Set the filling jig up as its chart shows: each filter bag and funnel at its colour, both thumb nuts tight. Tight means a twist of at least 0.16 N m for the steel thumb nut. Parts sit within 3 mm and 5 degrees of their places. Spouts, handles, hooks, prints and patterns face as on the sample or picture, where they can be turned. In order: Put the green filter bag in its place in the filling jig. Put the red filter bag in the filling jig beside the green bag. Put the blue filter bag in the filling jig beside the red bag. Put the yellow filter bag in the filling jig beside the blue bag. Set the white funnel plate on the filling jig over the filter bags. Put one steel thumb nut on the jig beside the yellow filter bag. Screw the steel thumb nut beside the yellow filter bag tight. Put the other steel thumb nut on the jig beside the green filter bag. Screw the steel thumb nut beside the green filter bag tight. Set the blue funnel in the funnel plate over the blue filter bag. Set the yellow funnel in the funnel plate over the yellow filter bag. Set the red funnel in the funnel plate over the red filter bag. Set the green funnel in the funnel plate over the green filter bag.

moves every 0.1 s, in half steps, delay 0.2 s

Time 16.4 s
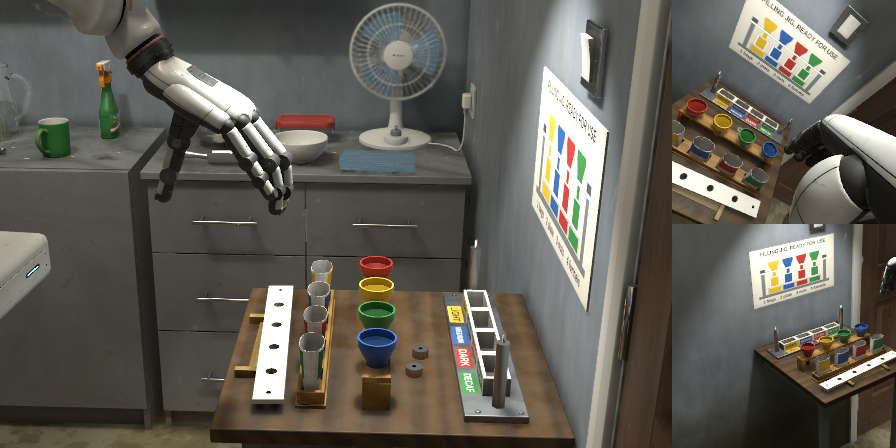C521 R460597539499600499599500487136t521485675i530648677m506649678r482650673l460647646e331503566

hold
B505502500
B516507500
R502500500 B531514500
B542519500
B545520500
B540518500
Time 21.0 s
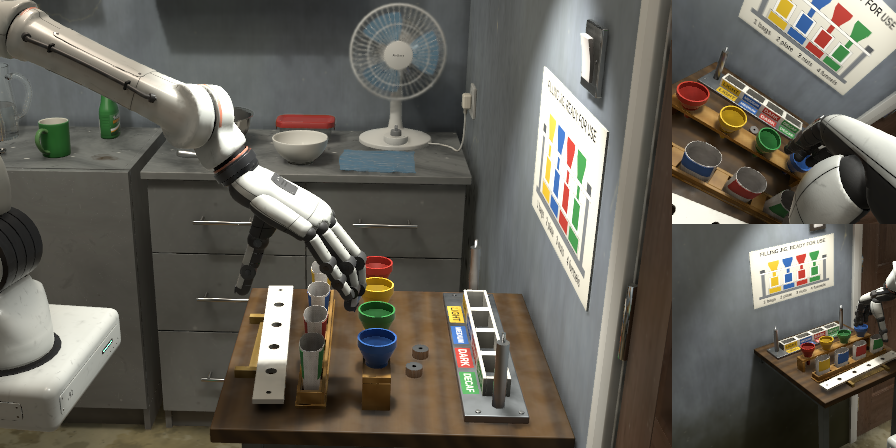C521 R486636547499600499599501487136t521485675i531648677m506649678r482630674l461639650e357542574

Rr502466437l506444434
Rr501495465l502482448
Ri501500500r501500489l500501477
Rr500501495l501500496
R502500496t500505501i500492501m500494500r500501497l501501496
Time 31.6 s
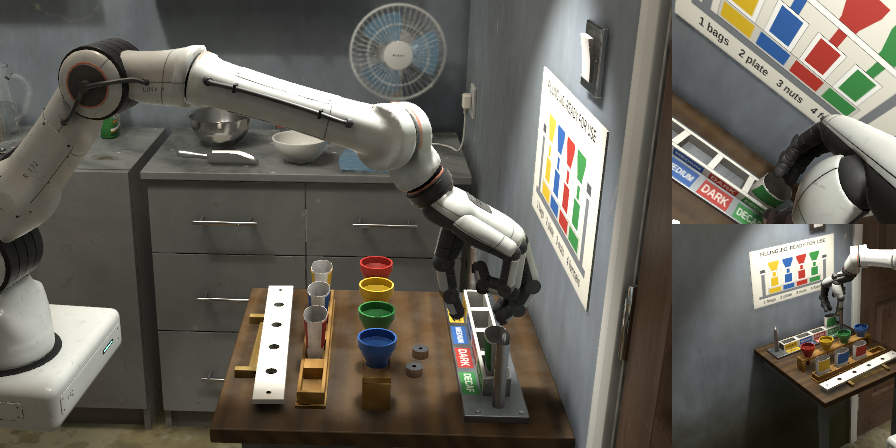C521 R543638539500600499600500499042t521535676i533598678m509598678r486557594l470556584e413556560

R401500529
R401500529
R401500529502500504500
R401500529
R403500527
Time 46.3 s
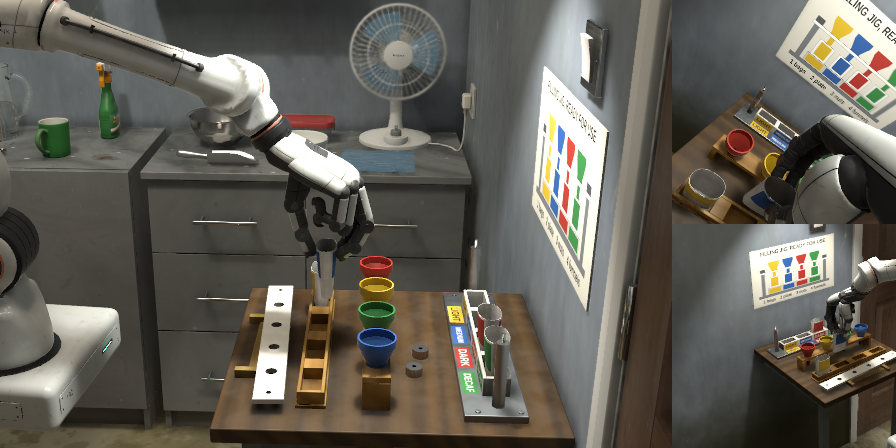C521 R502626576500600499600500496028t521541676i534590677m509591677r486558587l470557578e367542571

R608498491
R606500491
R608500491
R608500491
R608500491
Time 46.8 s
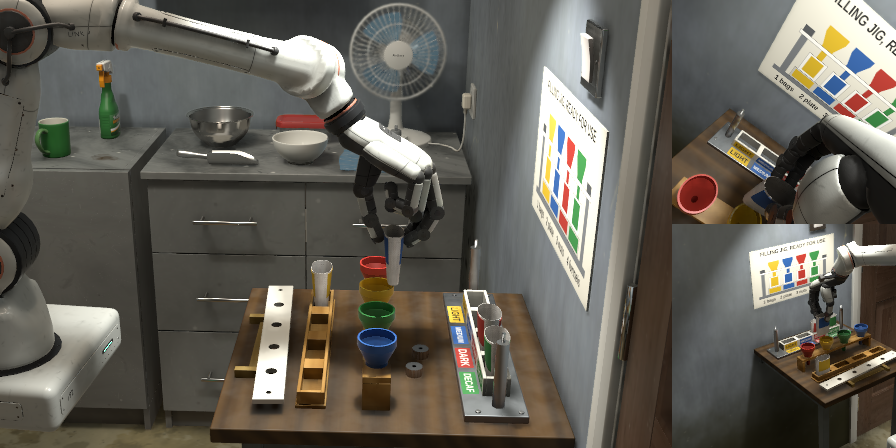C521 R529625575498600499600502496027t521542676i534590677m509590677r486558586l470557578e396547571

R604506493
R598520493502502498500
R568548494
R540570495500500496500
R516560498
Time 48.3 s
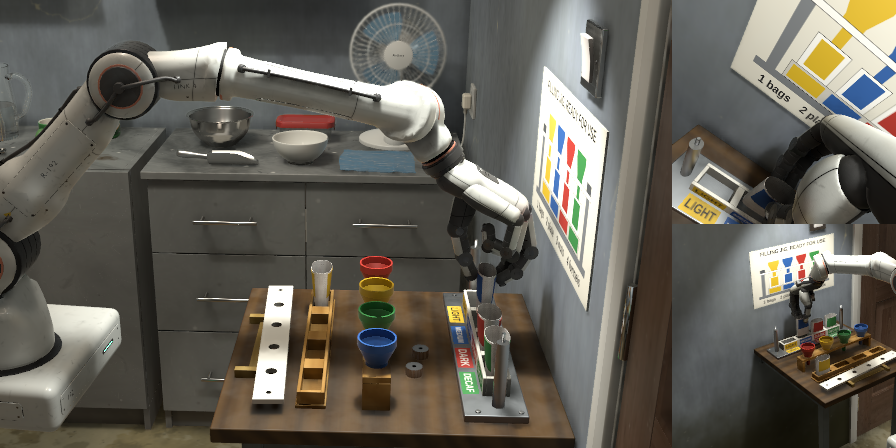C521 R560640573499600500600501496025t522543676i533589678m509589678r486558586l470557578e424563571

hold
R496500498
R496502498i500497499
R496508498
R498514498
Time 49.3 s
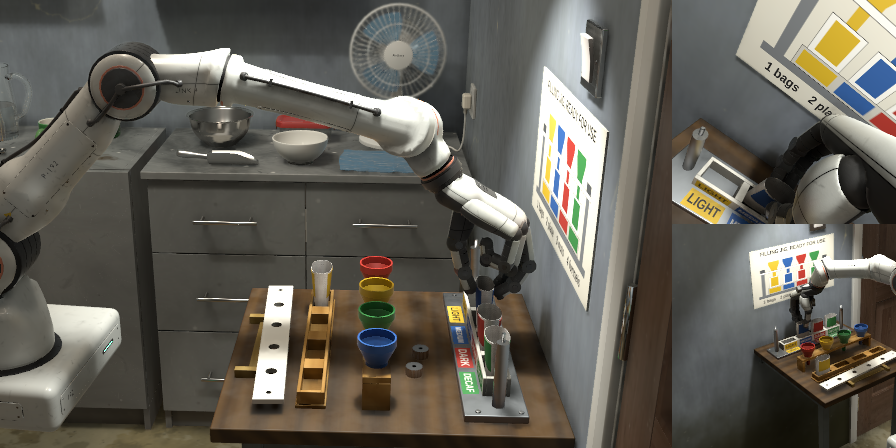C521 R560648573499600500600501496024t521543677i534588677m509589678r486558586l470557578e424564571

R498502498
R498498498
Rt499503499i500499500
Rt500502499
Rt500501500i500499500
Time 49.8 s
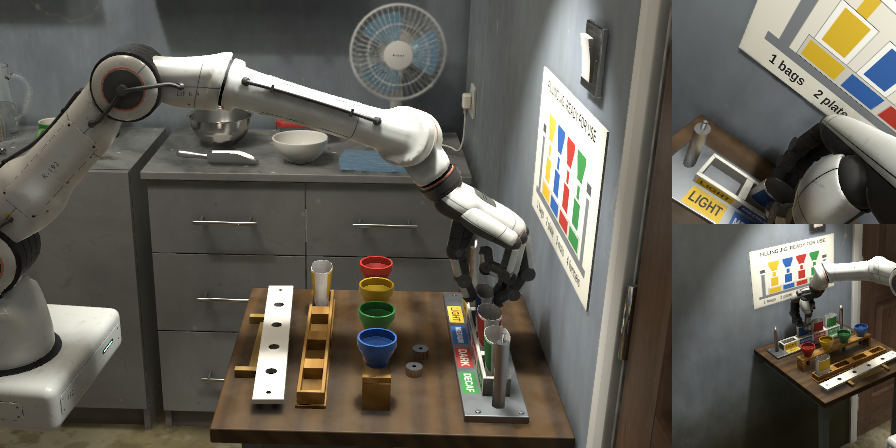C521 R559649572499600500600501496024t521544676i534588677m509589678r486558586l470557578e425564571

Rt501499500i500501500m500501500
Rt500498500m500502500
Rt500497500i500503500m500503500
Rt500497500i500503500m500503500
Rt500495500i500506500m500506500r500500501l500500501
Rt500494500i500506500m500506500r500500503l500500502
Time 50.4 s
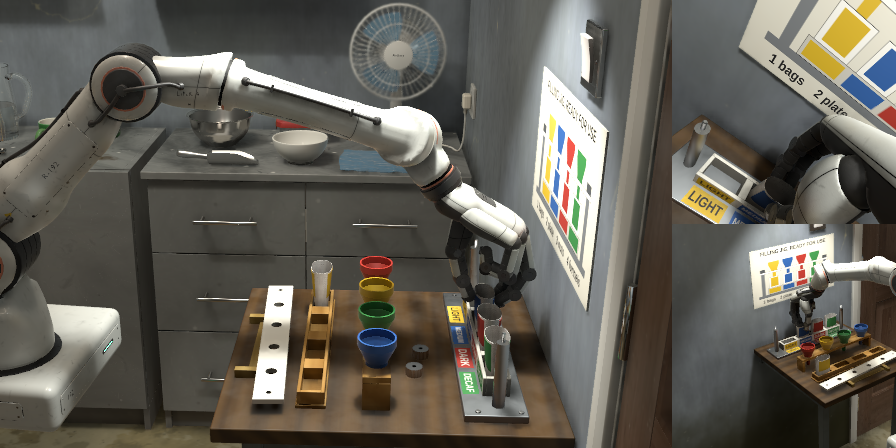C521 R559649572499600500600501496031t521540676i534591678m509592678r486558587l470557579e425564571

Ri500505500m500505500r500498504l501498504
Rr500498504l501498504
R498496500i500502500r500500503l501499503
R498486500r500500503l500500502
R494472500
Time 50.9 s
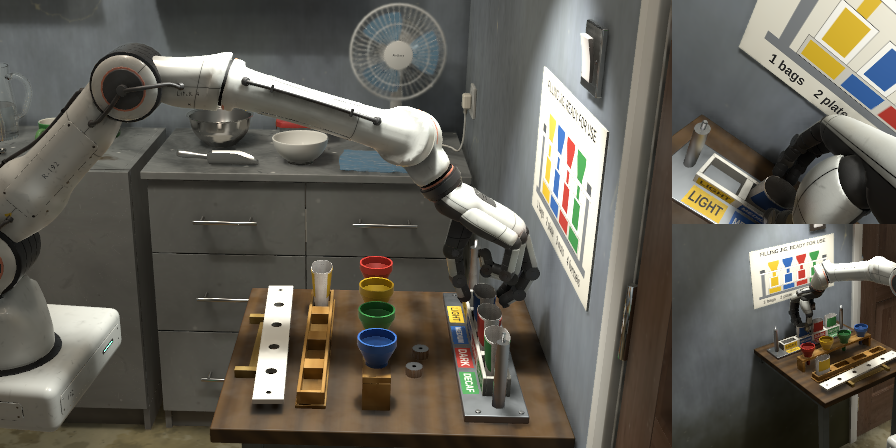C521 R559649572499600500600501496042t521535676i534597678m509598678r486557592l470555583e425564571

R482452505
R464442513
R437456526
R415486533500500500500
R403498537
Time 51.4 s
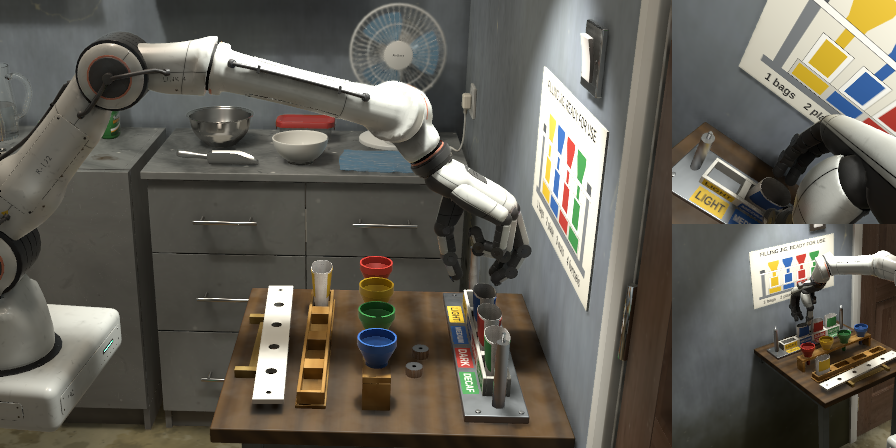C521 R550638577500600500600500496042t521535676i534598678m509598678r486557594l470555584e416557572

R401498539
R403500541
R401502539
R403500539
R403498539
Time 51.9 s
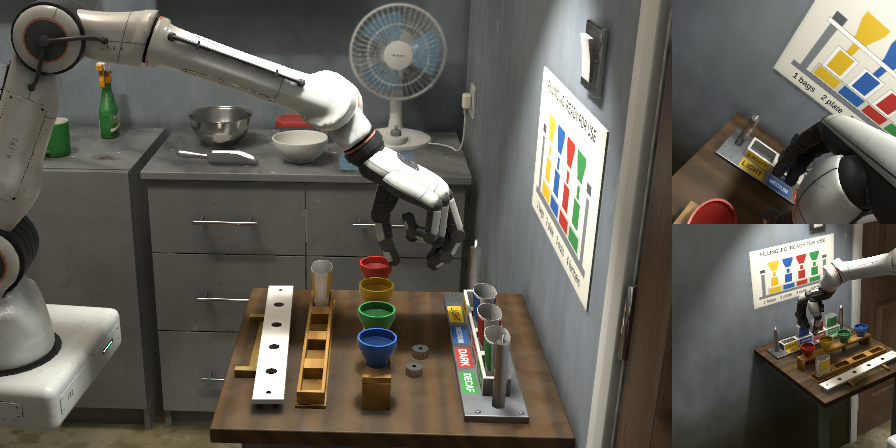C521 R526638586501600500600499496042t521535676i534598678m509598678r486557594l470555584e393546574

R401498539
R405500537
R409508535
R425514528
R451520519
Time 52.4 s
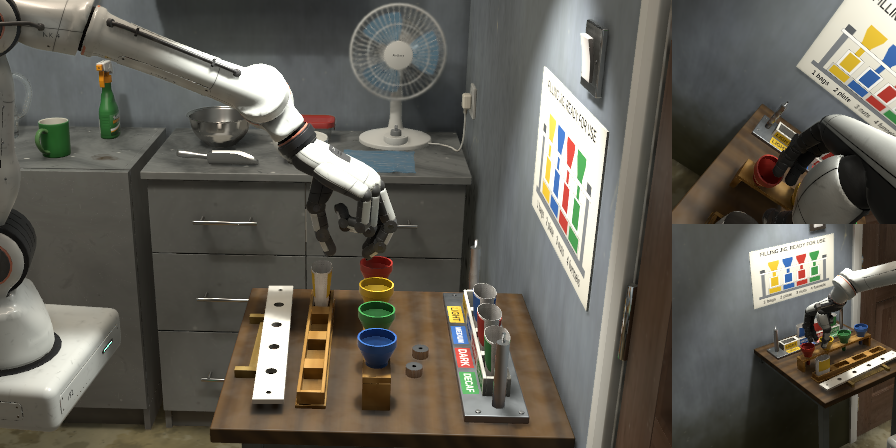C521 R499639598501600499600499496042t521535676i534598678m509598678r486557594l470555584e371542573

R474520511
R490512504
hold
hold
R500500498500500500500
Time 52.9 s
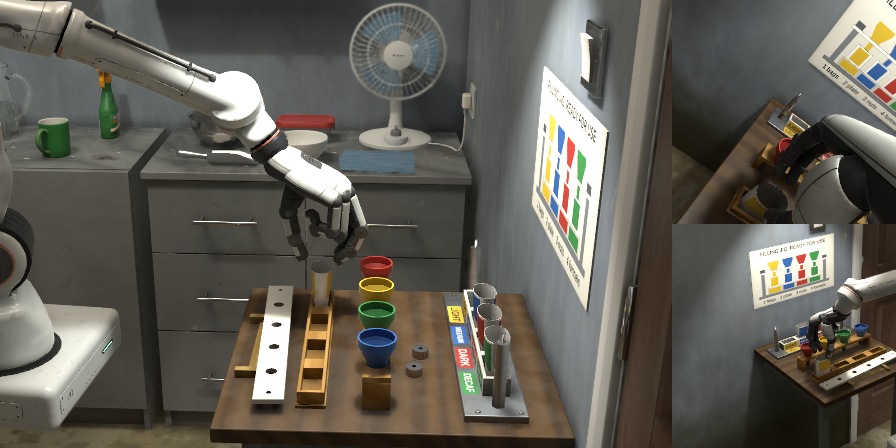C521 R494643600500600500600500496042t521535676i534598678m509598678r486557594l470555584e366542572

hold
R498502498
R498508498
R500518498
R500528500
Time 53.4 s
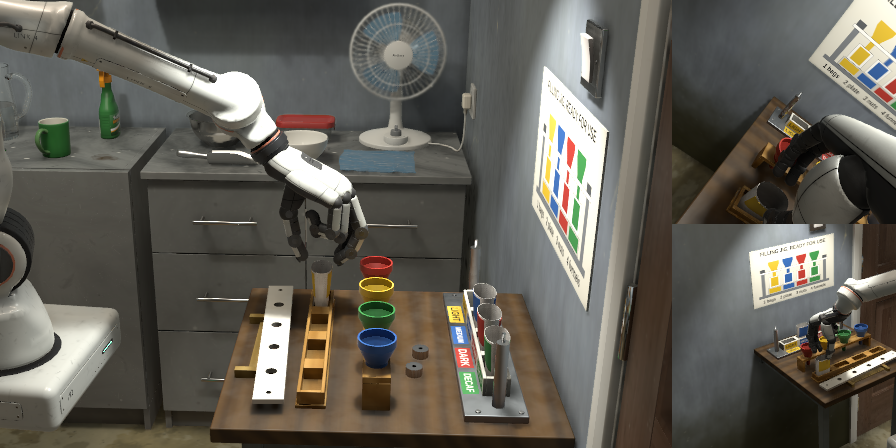C521 R494644600500600500600500496042t521535676i534598678m509598678r486557594l470555584e367542572

R500530500
R498524498
R498512498
R498504498
hold
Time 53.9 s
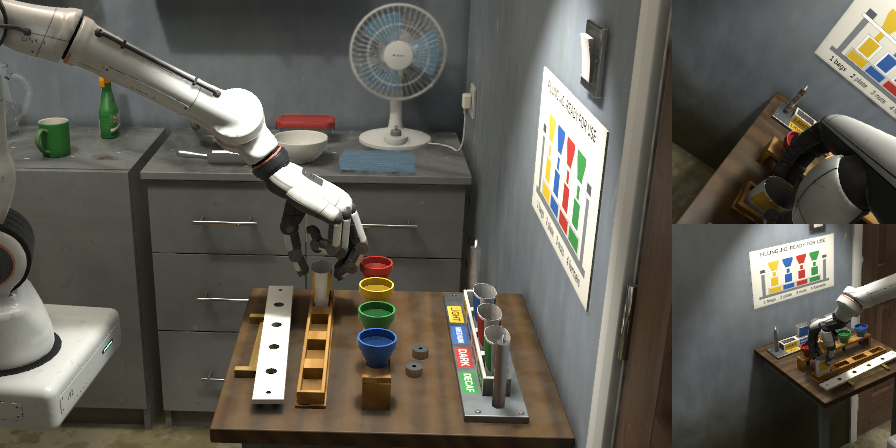C521 R494650600500600500600500496042t521535676i534598678m509598678r486557594l470555584e370542572

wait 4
R500498498
hold
hold
hold
Rt500505500i500496500m500495500
Rt500510500i500490500
Rt500504500m500495500
Rt500503500i500496500m500495500
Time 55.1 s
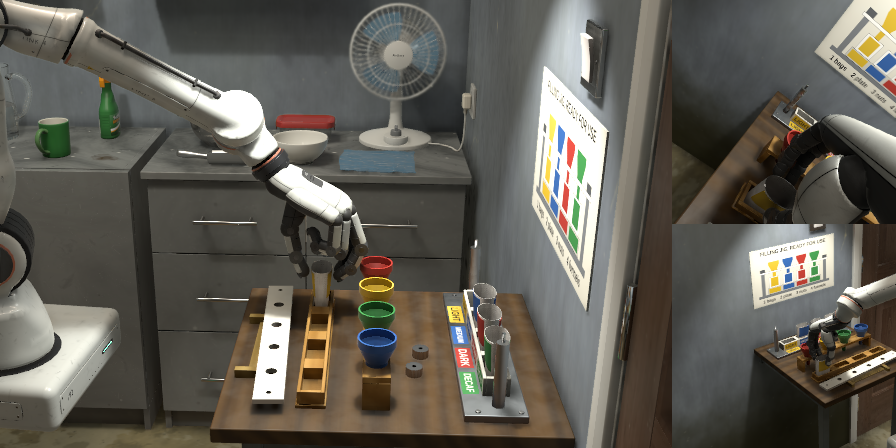C521 R494650600500600500600500496034t521539676i534594678m509594678r486557594l470555584e370542572

Rt501500500i499500500m500499500
Rt501505499i499500500r500501499l501500499
R500492498r500501496l501501497
R500480498i500498499m500499499r500500496l501500496
R500454498i500497499m500498499r500500496l500500496
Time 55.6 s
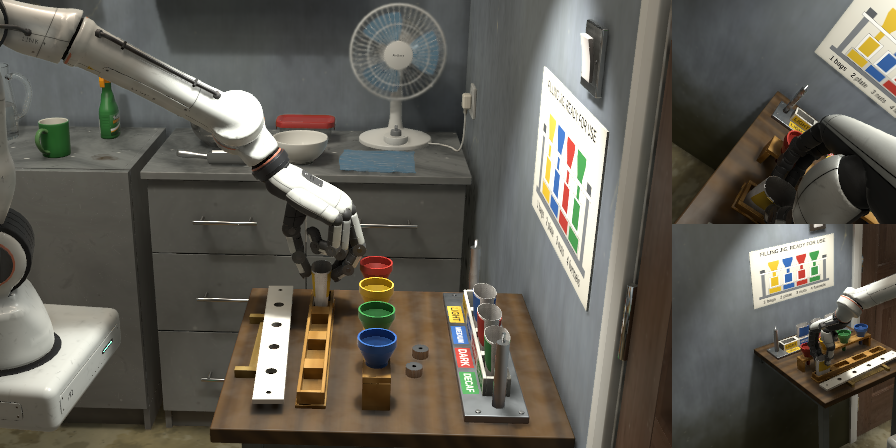C521 R494649600500600500600500496030t521541676i533592678m509593678r486558591l470556582e370542572

R498426500r500501497l500501497
R510410498r499501497
R532406495
R560422492
R586452489
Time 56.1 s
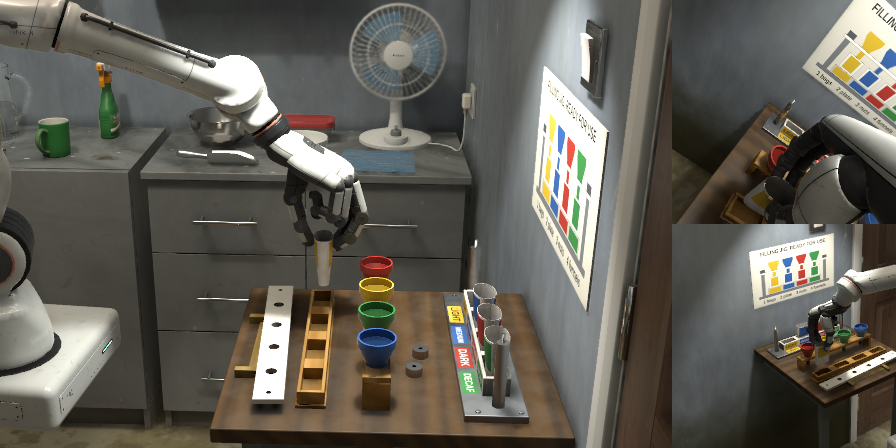C521 R499629599501600500600499496029t521541676i534591678m509592677r486558587l470557579e366542571

R600482485
R608494485
R610498485500498498500
R608500485
R608500485t499502500r500501499l501500499
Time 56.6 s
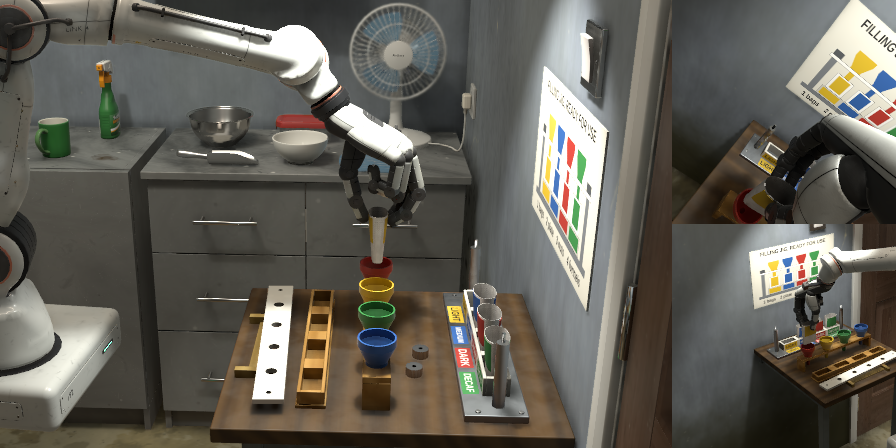C521 R524624596499600499600501497028t521542676i534590678m509592677r486558587l469557578e390545575

R608500485
R608504485
R604512485
R586532487t500502499
R554560492m500499500
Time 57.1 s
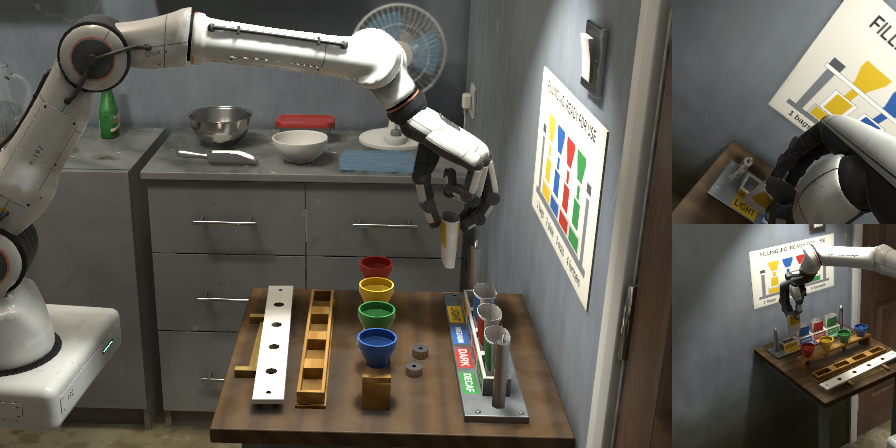C521 R553626592498600499600502497027t520542676i534590678m509592677r486558586l470557578e417558577

R526568495
R508552498
R500528498
hold
hold
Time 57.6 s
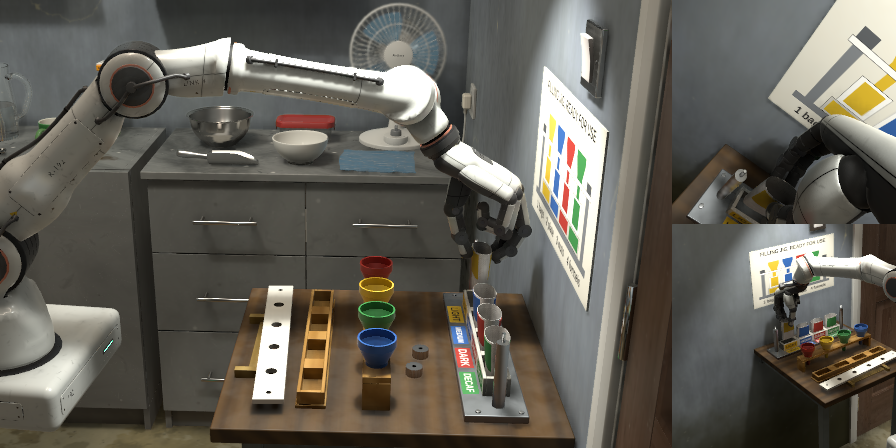C521 R561640591499600499600501497027t520543676i534590678m509591677r486558586l470557578e425564577

hold
R498502500
R496506500
R496510500
R498514498
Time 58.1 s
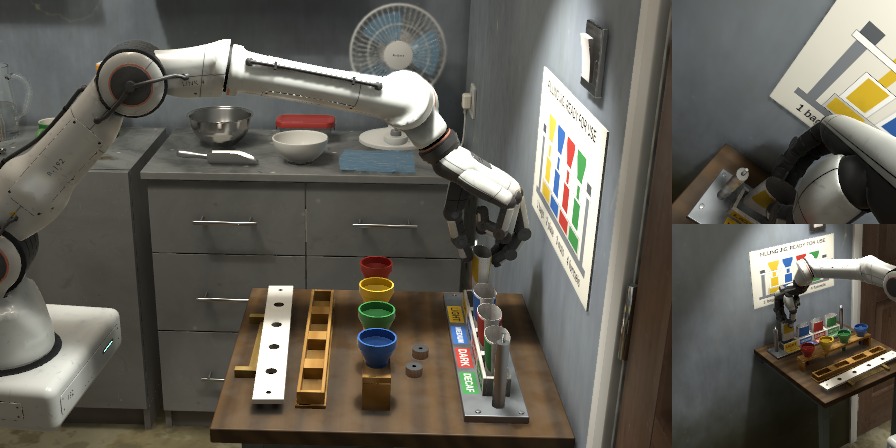C521 R560641591500600499600500497027t520543676i534590677m509591677r486558586l470557578e424564578

R498524498
R498532498
R496530498500502498500i500499500
R496522498m500499499
hold
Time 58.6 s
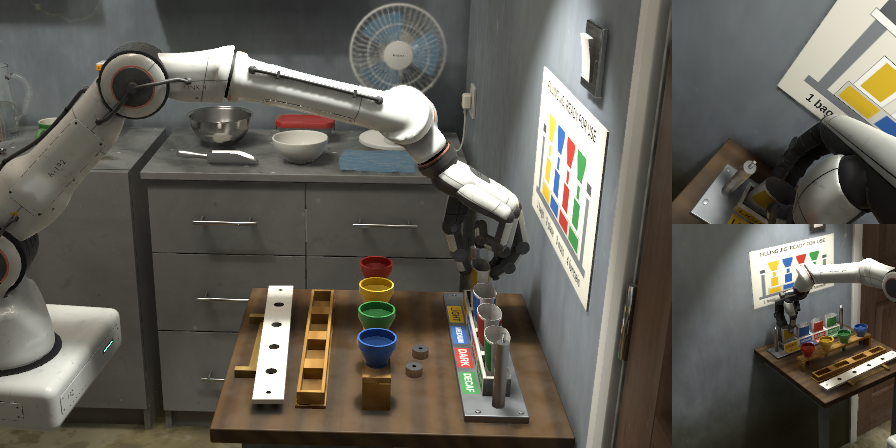C521 R560648591500600499600500496026t520543676i534590678m509591677r486558586l470557578e425565578

R498500498500502500500
Rm500499500
hold
hold
Rt500501500m500500499
Rt500499500i500501500m500501500
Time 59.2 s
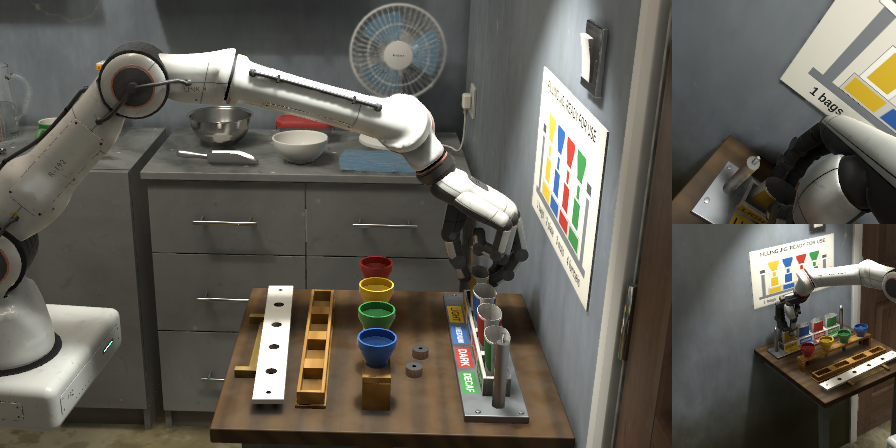C521 R560649591500600499600500495026t520543676i534589678m509591677r486558586l470557578e425565578

Rt500498500i500502500m500502500
Rt500497500i500503500m500502500
Rt500497500i500503500m500503500
Rt500493500i500508500m500507500r500499503l500499502
Rt501490501i500511501m500510501r500500503
